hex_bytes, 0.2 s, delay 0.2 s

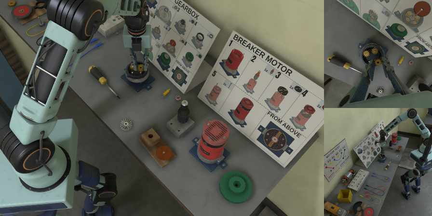R -87 899 794, 0 100 0, 100 0 -4, 25. Base. Camera 1005, 0 84 55, 100 0 0

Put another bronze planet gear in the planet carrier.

7FA7FF80A800800800FFF800800800
